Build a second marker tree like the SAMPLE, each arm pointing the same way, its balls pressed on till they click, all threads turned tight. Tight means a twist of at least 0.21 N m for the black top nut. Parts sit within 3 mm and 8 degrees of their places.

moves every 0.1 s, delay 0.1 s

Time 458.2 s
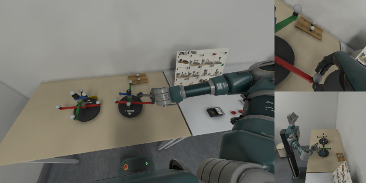C552 R525634335500600500507500600023t515528625i524566625m507566625r491542556l478542551e597550300 E492552

Rt500493500i500506500r499499504
Rr500497505l501497504
Rm500502500r500499505l501499504
Ri500501500r500500504l501499504
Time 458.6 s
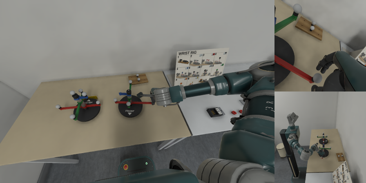C552 R525634335500600500507500600037t515521625i524572625m507572625r490540561l479539555e598550299 E492552

Rr500501503
Rr500500502l500500502
Rr500500502
Rl500500501
hold
R500493499
R500484499
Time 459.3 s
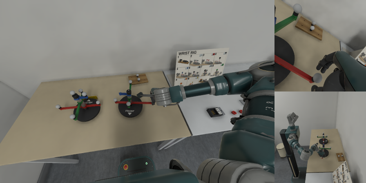C552 R525634335500600500507500600038t515520625i524573625m507573625r490541566l479539559e598550299 E492552

R495472500501496500500
R486462501500490500500
R475458503500481500500
R466459504500474499500e494475501
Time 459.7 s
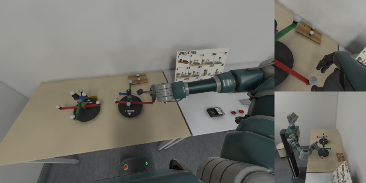C552 R523624336499600500501500600038t515520625i524573625m507573625r490541566l479539559e599546297 E492552

R460463503500469499500e491475504
R457465502500467500500e488476505
R457469500500467501500
R456471498500467501500
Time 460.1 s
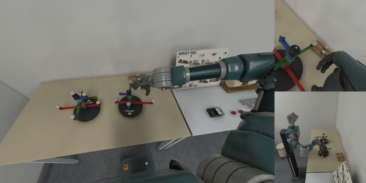C552 R509609337500600500462500592038t515520625i524573625m507573625r490541566l479539559e595536299 E492552

R458477497500469500500
R461484496500472500500
R470495496500478500500
R480506496500485501500
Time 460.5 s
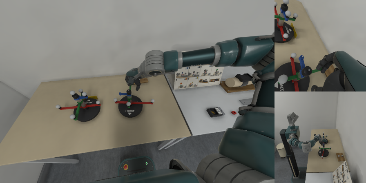C552 R492600337500600500427500568038t515520625i524573625m507573625r490541566l479539559e588529303 E492552

R490510497500492501500e493503506
R496507498e496502503
R498502498501499500500
hold
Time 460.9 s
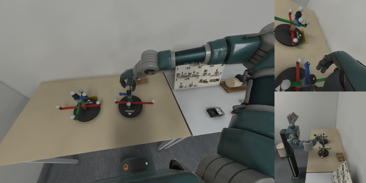C552 R487602336499600500418500557038t515520625i524573625m507573625r490541566l479539559e584530306 E492552

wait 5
R499500498
hold
hold
hold
R499507500
R498515501499500499500
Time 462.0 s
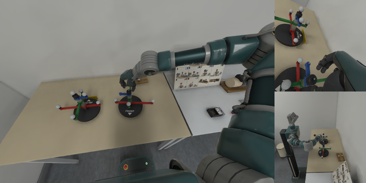C552 R487602336499600500417499556038t515520625i524573625m507573625r490541566l479539559e584530306 E492552

R498520500
R498518500
R499514499
R499510499
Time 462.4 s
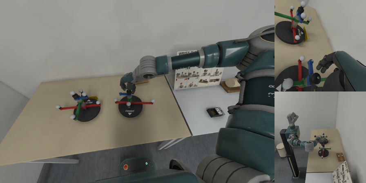C552 R487609337500600499417501556038t515520625i524573625m507573625r490541566l479539559e583533308 E492552

R499505499
hold
R499500498
hold
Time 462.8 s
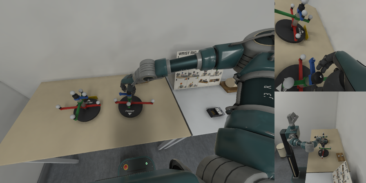C552 R487612337500600499417501556038t515520625i524573625m507573625r490541566l479539559e582535309 E492552

hold
Rt500506500i500496500m500496500
R499500499500501500500
Rt500505500i500496500m500496500
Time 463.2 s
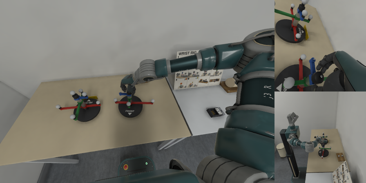C552 R487612337500600499417500556033t515523625i524571625m507571625r490541566l479539559e582535309 E492552

R499499499501502500500t500505500i500496500m500496500
Rt500500499i500496500m500496500
R499499499500502500500t500500499i500496500m500496500
R499500499500505500500i500496500m500496500
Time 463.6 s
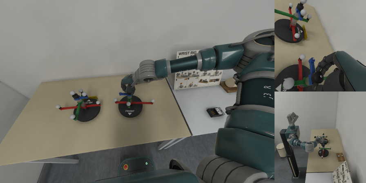C552 R487612337500600500419500558026t515525624i524567625m507566625r490541566l479539559e582535309 E492552

R499500499500509500500t501506499i500498499m500498499
R499500498500514500500t502520495i499493498m499493497r500500498l500501498
R499499498500518500500t504532489i498487496m499488495r500500497l501500497
R499499499500520500500t505534487i497485495m499486494l501500497e491502505
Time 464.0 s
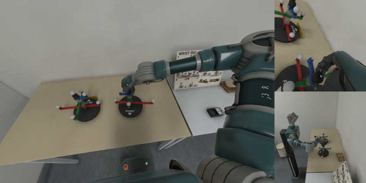C552 R487612337500600499428500569022t514528624i524565625m506565625r490541565l479539558e582536310 E492552

R499499499501520500500i497483494m499484493r500500497l501501497
R499499499501520500500t506533486r500500497l501500498
R499499500500521500500l500500498
R499499500500521500500t507533486i498483494r500500497l500500498
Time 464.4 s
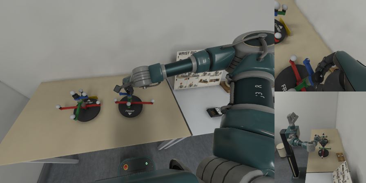C552 R487612337500600500450500587020t513529624i523565625m505564625r490541561l479540555e579537312 E492552

R499499500500521500500
R499499500500521499500r500501497l500501498
R499499500500521499500e481497508
R499499499501521500500
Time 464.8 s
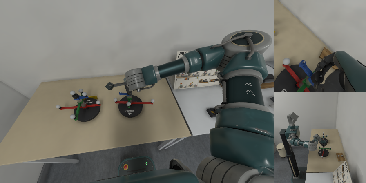C552 R487612337500600499477501597020t512529624i524564625m505564625r490541558l479540553e573538315 E492552

R499499499501521500500t509533486r499501498l500501499
R499499500500521500500
R500499500500520499500
R500499499500516499500
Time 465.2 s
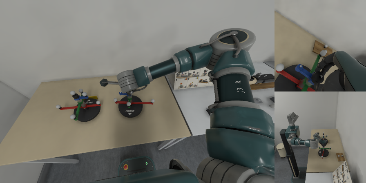C552 R487612337499600499505501600020t512529624i524563625m505564625r490542556l478541551e565538318 E492552

R500499499500511499500
R500499499500508500500
R500499499501508500500
R500499500501508500500t511533486i496484494r500501500
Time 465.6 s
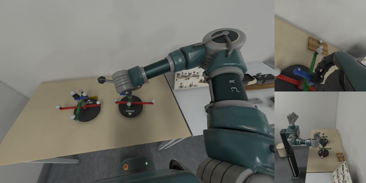C552 R487612337500600499519501598020t511529624i525563625m505564625r490542556l478541551e561538319 E492552

R500499500500507500500
R500499500500506500500
R500499500500506500500
R500499499500507499500
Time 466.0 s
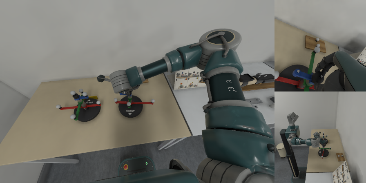C552 R487612337499600500528500596019t511529624i525563625m505564625r490543556l478541551e559539320 E492552

R500499500500507499500t513534486i496483494
R500499500500506500500
R500498499500505500500
R500499499500504500500
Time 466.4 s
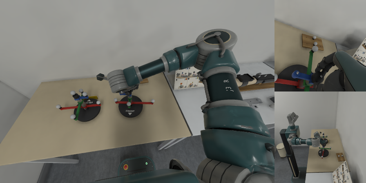C552 R488612337500600500536500593020t514529624i524564625m505563624r490543556l478541551e557539321 E492552

hold
hold
R499499500500504500500
R499499500500508500500
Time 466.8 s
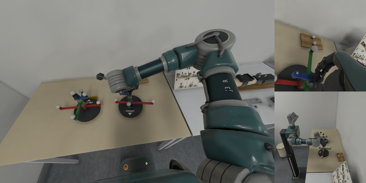C552 R487612337500600500538500592020t515529624i524564625m505563624r490543556l478541551e556540321 E492552

R499499500500512500500
R499499500500516500500
R499499500500518500500e485499502
R499499500500518500500e484493501
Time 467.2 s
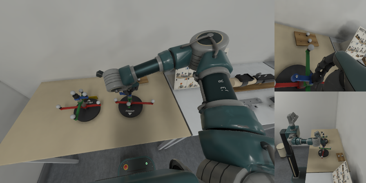C552 R487612337500600500553500585020t514529624i524564625m505563624r490543556l478541551e553541322 E492552

R499499500500518500500e484489500
R499499500500518500500e483486499
R500499500500517500500e483485498
R500498500500515500500
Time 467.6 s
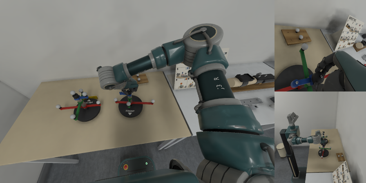C552 R487612337499600500572500570019t512529624i524563625m505564625r490543556l478541551e546537322 E492552

R500498500500510500500
hold
hold
R501498499499503500500t511527490i497487495m501488495e498496499
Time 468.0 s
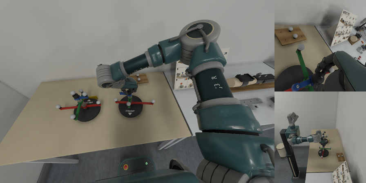C552 R487612337500600500578500562019t511529624i524563625m505564625r490543556l478541551e543535321 E492552

R501498499499505500500t504509498i499496499m500496499e496492498
R501498499500506500500t500499500i500501500m500501500
R501499498500507500500i500502500e495494499
R501499498500508500500t501499500i500502500m500502500
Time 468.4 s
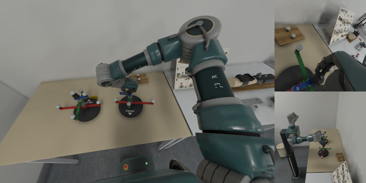C552 R488612337500600500582500557023t510526624i524564625m505565625r490543556l478541551e542532321 E492552

R500499498500509500500t501500500i500502500m500503500
R499500498500510500500t502496499i500505500m500506500r500499501l500499501
R499500498499510500500t504494499i500507500m500507500r500498504l500499504
R499500498499507500500t504494500i499506500m501505500r500499503l500499503
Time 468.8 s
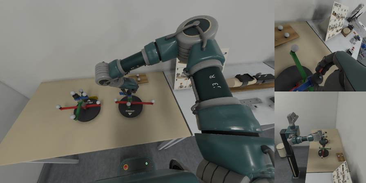C552 R488612337500600500589500546031t511523624i524568625m505569625r490542557l478541552e540532321 E492552

Rt503498500r500499507l501499506
Rl501499504
Rt500502500i500501500l501499504
Rr500500502
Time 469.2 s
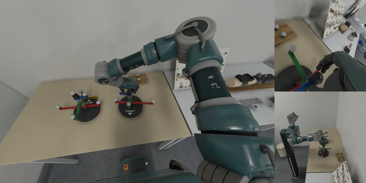C552 R488612336500600499590501543038t515519624i523573625m506573625r490540564l479539558e539533321 E492552

R499499500
R498499501r500500501
R497499501
hold
hold
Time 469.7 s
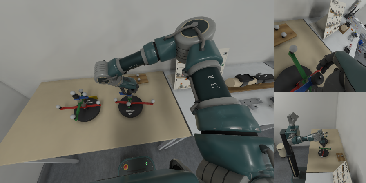C552 R487612337500600499590501543038t515520624i523573625m506573625r490540566l479539559e539533321 E492552

hold
Rt500502500i500498500m500498500
R499499499501499500500t500504500i500495500m500496500
hold
R499500499500498500500t500503500i500495500m501496500
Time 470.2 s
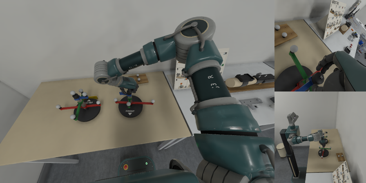C552 R487612337499600500590500543032t515523624i523570625m506570625r490540566l479539559e539533321 E492552

Rt500503500i500495500m501496500
R500500499500498500500i500495500m500496500
R499499499500496500500t500498500i500495500m500496500
R499499499500492500500i500495500m500501500
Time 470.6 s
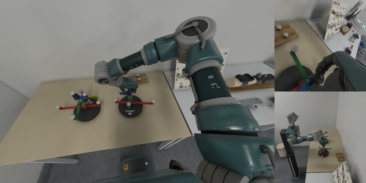C552 R487612337499600500589501546025t515525624i524565625m506566625r490540566l479539559e539533321 E492552

R499500498500487500500t501507499i500497499m500498499
R499500498500483500500t502522494i499491496m499491496r500500498l500501498
R499500498500481500500t502526492i498488495m499488495r500500497l501500497
R499499499501480499500t501520494i498490496m500491496l501500497
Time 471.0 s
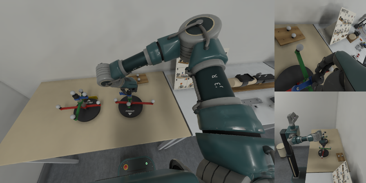C552 R487612337499600499579501562022t516527624i524563625m506565624r490540565l479539558e541532320 E492552

R499498499501480500500t500523493i498489496m500490496r500500497l501500497
R499498499500480500500t499526491i498487496m500488496r500500497
R500498499500481500500t498529489i498486495m500487495l500500498
R500498499500481500500t497532487i497484494m500486494r500500497l500500498
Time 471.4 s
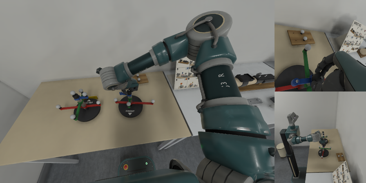C552 R487612337500600499559501581020t520528624i524562625m506563624r490540561l479539555e546530320 E492552

R499498499500480500500l500500498
R499498500500480500500t494532487r500501497l500501498
R498498500501480500500
R499497499501481500500t491531487i499484494l500501499e515494495
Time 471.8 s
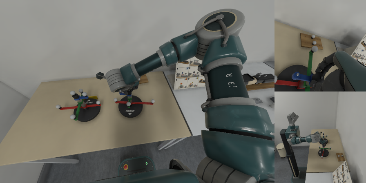C552 R487612337500600499536501593018t522529624i522562625m505562624r490541558l479540552e551529319 E492552

R499497499500487500500
Rt489531486r500501499l500501499
hold
Rt487530486i498485494r500501499
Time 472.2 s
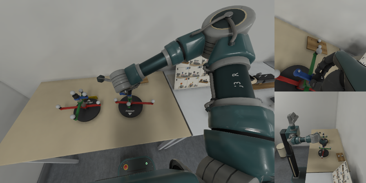C552 R487612337500600499522501597017t523530624i524561625m505562624r490541557l478541551e555527317 E492552

hold
R501497499500498500500t487529486i497488495m501486493r499501499
R502497499500496500500
R503497499500492500500t486529486i497489496
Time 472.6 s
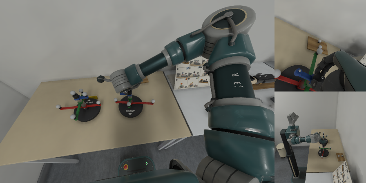C552 R487612337500600499521500598016t522530623i524560624m505563624r490542556l478541551e555527317 E492552

R503497499500489500500
R503497499500487500500
R505497499500486500500t498530487i498488495
R507497500500485500500
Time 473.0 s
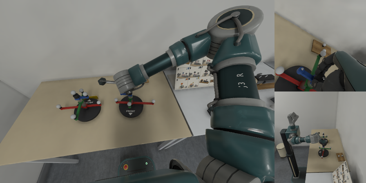C552 R487612337500600500506500600014t520531623i523557623m507564624r490543556l478542551e559527316 E492552

R507497500500483500500
R505497500500483500500t495527488
R505497500500483500500
R504497500500487500500t491525489i498488495m498487494
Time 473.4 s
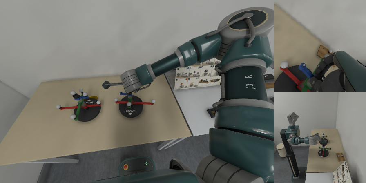C552 R487612337500600500483500599012t527534622i523559624m507562624r490543556l478542551e565527315 E492552

R504497500500493500500
Rt487524489i498487494
Rt492525489i498488495
hold
R505497500500499500500t491523490i498489496m500489495
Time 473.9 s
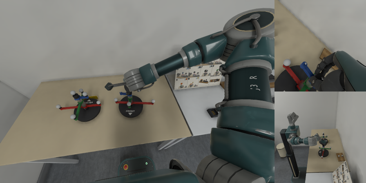C552 R487612337500600500473500596010t528535622i524559624m505562624r490543556l478542551e569527314 E492552

R505497500500493500500t491520491i498490496m500490495
R505497501500486500500t490519493i498491497m500491496
R505497501500477500500t490517493i498491497
R505497501500469500500t489516494i498491497m501492496e521494488
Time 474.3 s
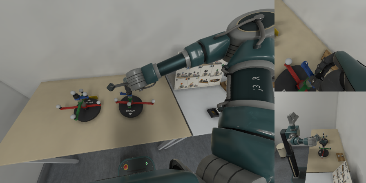C552 R487612337500600500464500593009t530536622i523560624m505561624r490543556l478542551e571528313 E492552

R505498501499465499500t488514495e523497488
R505498500499465499500t488512496i498486496m500489496e522508491
R504498500499470500500t487510497e519513494
R505499501500477501500
